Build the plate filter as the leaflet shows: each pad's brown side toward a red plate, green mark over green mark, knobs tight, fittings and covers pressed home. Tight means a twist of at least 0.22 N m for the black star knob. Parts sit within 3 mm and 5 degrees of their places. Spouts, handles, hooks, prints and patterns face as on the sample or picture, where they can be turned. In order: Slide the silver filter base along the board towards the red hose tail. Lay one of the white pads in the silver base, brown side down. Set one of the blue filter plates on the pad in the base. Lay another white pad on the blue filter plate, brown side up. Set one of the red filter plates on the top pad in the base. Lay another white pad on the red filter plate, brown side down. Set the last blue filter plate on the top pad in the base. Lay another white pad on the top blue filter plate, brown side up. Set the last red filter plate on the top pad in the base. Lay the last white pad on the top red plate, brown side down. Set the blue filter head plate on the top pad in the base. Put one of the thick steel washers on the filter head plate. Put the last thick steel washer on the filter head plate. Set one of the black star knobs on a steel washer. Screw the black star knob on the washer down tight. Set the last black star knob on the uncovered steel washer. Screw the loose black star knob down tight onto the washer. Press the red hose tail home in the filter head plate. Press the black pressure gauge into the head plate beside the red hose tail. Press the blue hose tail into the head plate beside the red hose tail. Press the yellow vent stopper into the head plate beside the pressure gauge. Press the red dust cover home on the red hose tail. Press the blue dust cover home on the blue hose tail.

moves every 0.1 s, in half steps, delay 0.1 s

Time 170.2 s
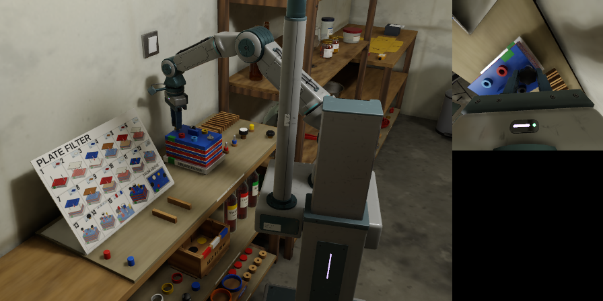C529 R448669615498600500473499596036e517581568

R504498501499618498500
R504498499499618498500
R504498499498618499500e480504474
R504498499498618499500
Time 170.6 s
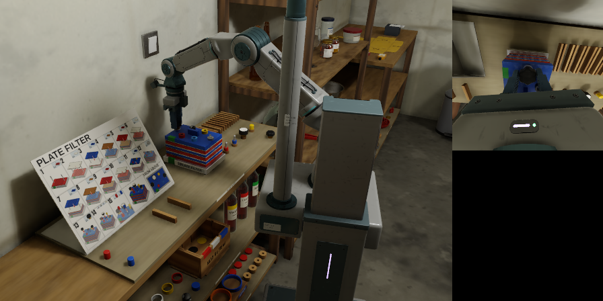C529 R448670615498600501551500586036e514581563

R504498499498618499500
R504498499498618499500
R502498499498618501500
R502498499498618501500
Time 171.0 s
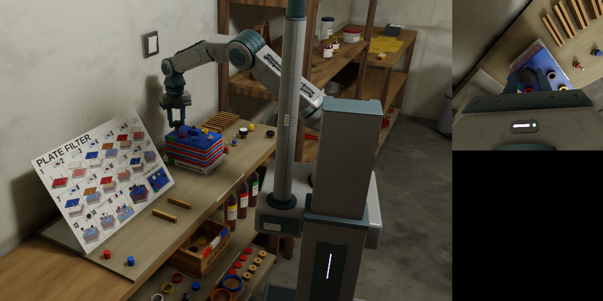C529 R448670615499600501595501532036e511582560

R502496499498618501500e482510476
R501496498498618501500
R501496498499618502500
R501496498499618502500
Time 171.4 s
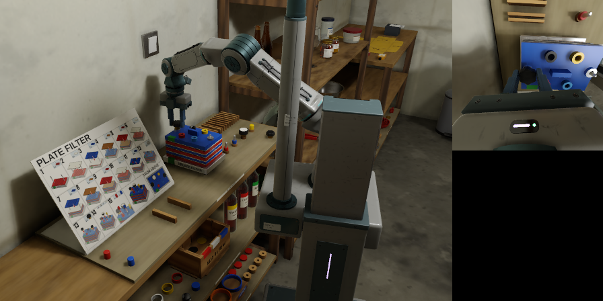C529 R449670615499600500583500445036e507585554

R501496498499618502500
R498496499500614500500
R498496499500600500500e483514479
R498496499500578500500
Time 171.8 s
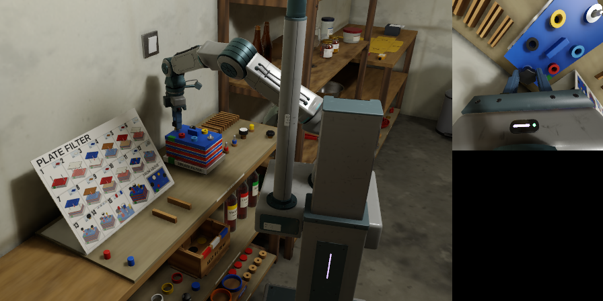C529 R449670615499600499522500402036e504588551

R498494499500546500500
hold
hold
hold
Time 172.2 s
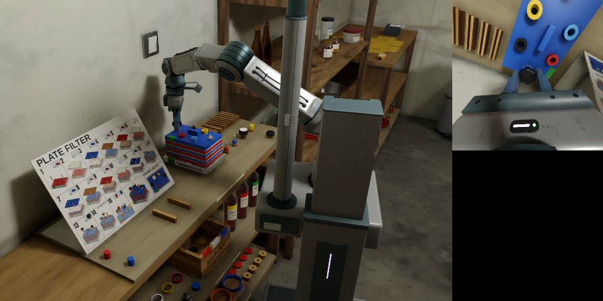C529 R449670615499600499501499400036e503588549

R498494501502472501510
R498496501502442501500
R500496500500412500500
R502502501500394500500
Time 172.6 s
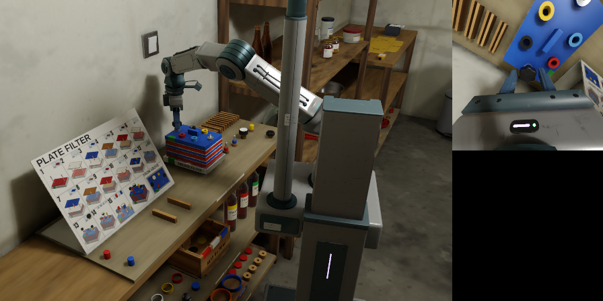C529 R448669614499600500534500406046e504587551

R504500501500384500500e517488521
R502500501500382500500
R502500501500382500500
R500500500500382500500
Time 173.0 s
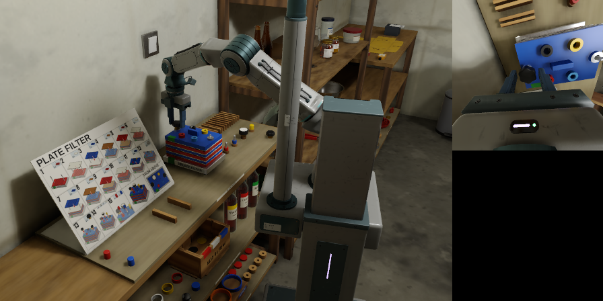C529 R449669615499600500591501459046e508584555

R501500498500382500500
R501500498500382500500e513492518
R502500501500382500500
R500500500500382500500
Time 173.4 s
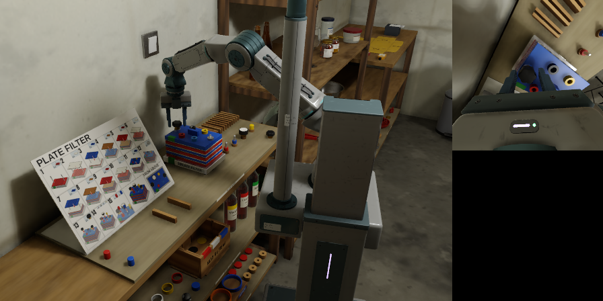C529 R449669615499600500593501538046e511582560

R500500500500382500500
R500500500502380501500
R500500500502380501500
R501500498500382500500
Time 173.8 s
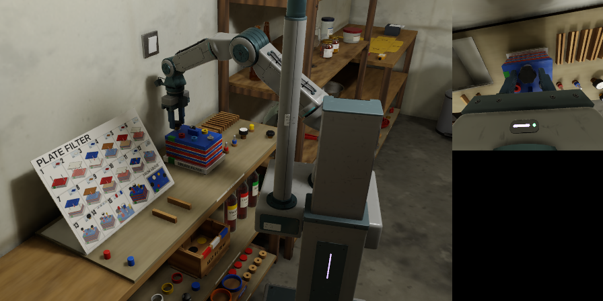C529 R449669615499600500535500594046e515581565

R501500498500382500500e513500520
R500500500500382500500
R501500498500382500500
R501500498500382500500
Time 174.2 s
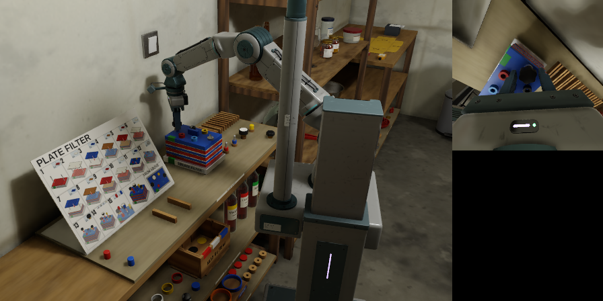C529 R449669615499600500457500590046e518581569

R500500500499382502500
R500500500499382502500
R500500500502382501500e513502520
R501500498502384501500
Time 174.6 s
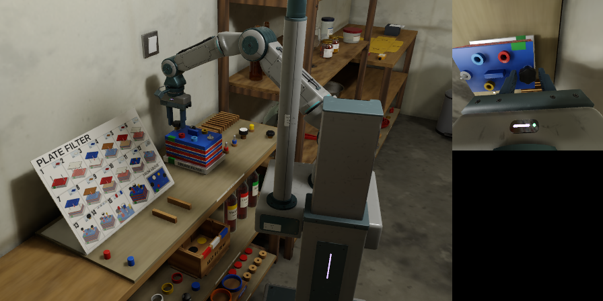C529 R449669615499600500405499530046e521582575

R501500498500400500500
R502500501500422500460
R501500502499456502460
R500498500499488502463
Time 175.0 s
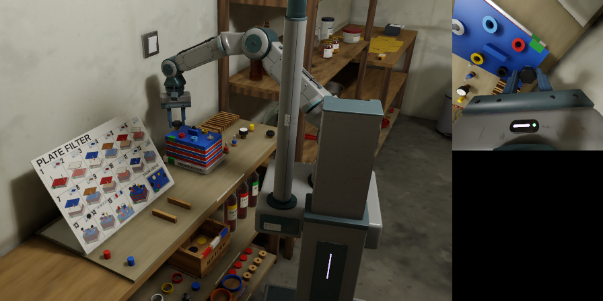C529 R449670615499600500403499476036e523582578

R500498500500526500500
R500498500500556500500
R500498500500586500500
R500498500500606500500
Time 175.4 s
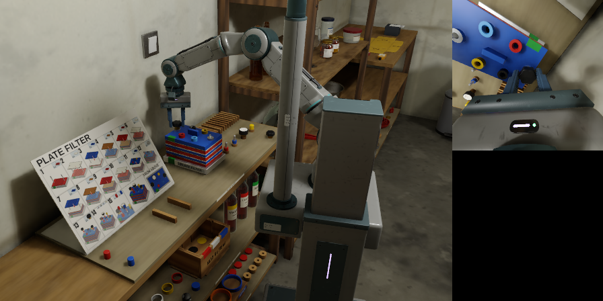C529 R449670615499600500400499508035e522582576

R502498501500616500500e482494470
R502498501500618500500
R502498501500618500500
R502498501500618500500
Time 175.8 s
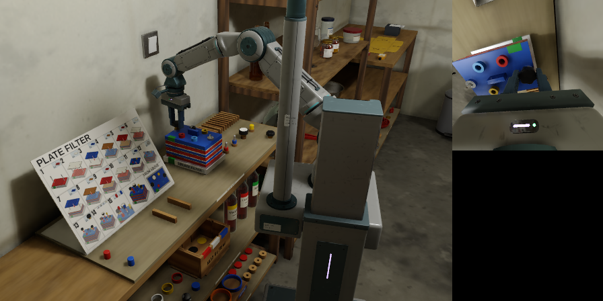C529 R448670615498600500437499577035e519581571

R502498501499618498500
R502496501499618498500
R502496501498618499500
R502496501498620499500
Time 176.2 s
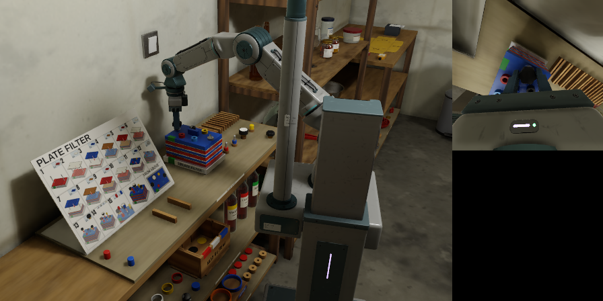C529 R448670615499600500512500599035e516581566

R502496499498620499500e479504473
R502496499498618499500
R502496499498618499500
R502496499498618501500
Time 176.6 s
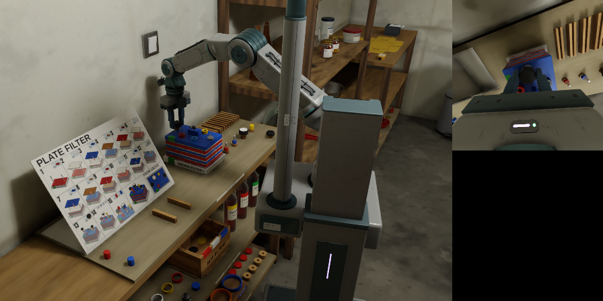C529 R448670615499600500581501559035e512582561

R502496499498618501500
R502496501499618502500
R502494501499618502500e482510474
R501494498499618502500
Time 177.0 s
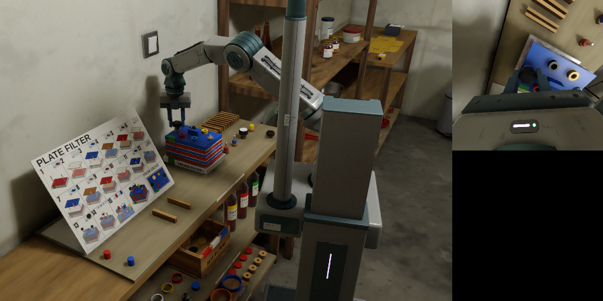C529 R449670615499600500598501482035e509584557

R501494498499618502500
R500494500500618500500
R500494500500618500500
R500494500500616500500
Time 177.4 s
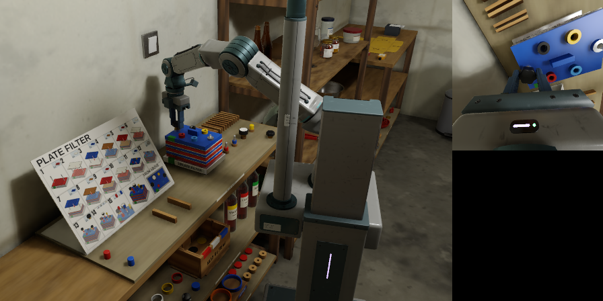C529 R449670615499600499555500416035e505586552

R500494500500600500500
R500492500500578500500
R500492500500544500500
R500492500500518500500
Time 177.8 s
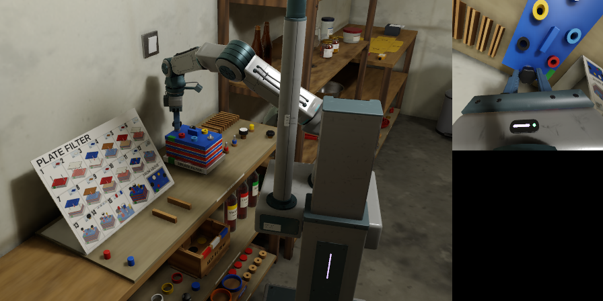C529 R449670615499600499503499400035e504588550

hold
hold
R500492500500474500511e500498500
R500494500500444500500
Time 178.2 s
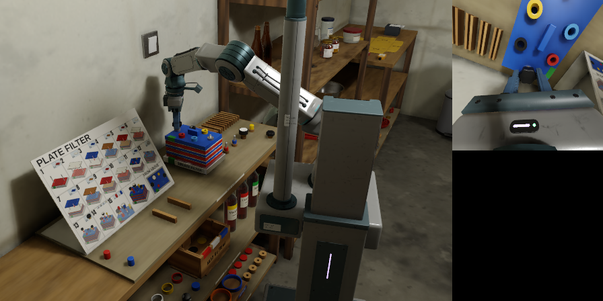C529 R448670615499600500506500400046e503588550

R500498500500414500500
R502504501500396500500
R504502501500386500500
R502500499500384500500
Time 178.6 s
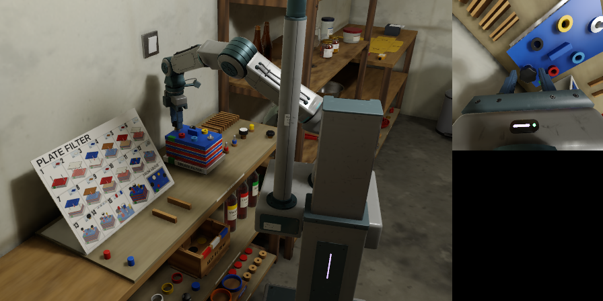C529 R449670615499600500566500425046e506585553

R500500500500384500500e515490519
R500500500500386500500
R500500500500386500500
R502498501500384500500
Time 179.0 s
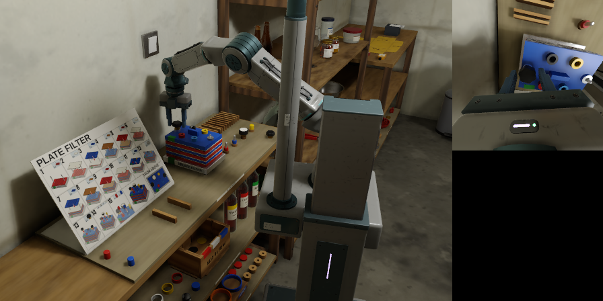C529 R449669615499600500600501494046e509583557

R500500500500384500500
R501500498500384500500e515494519
R500500500500384500500
R502500501500384500500
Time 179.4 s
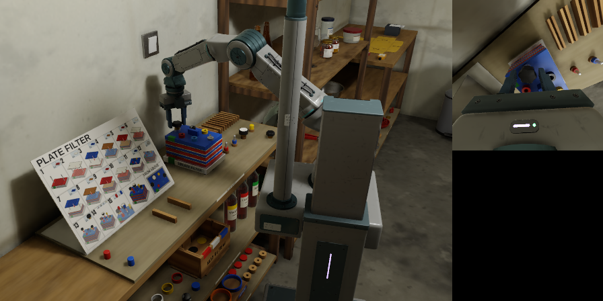C529 R449669615499600500574501568046e513582562

R500500500499386502500
R501500498499386502500
R501500498502384501500
R500500500502384501500e512498518
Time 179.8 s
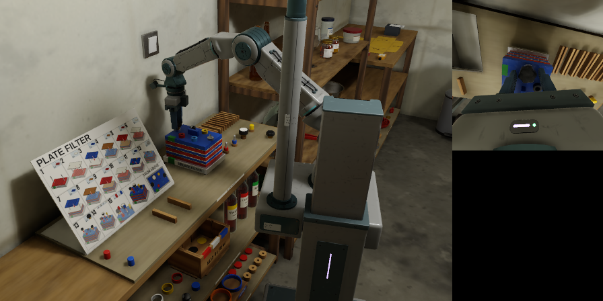C529 R449669615499600500503500600046e516581567

R500500500500384500500
R500500500500384500500
R502500501500386500500
R502500499500386500500
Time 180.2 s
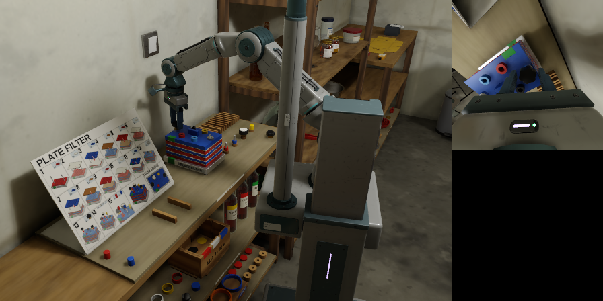C529 R449669615499600500431500572046e519581572

R501500498500384500500
R498500499499384502500
R500500500499384502500e513502518
R500498500501388502500
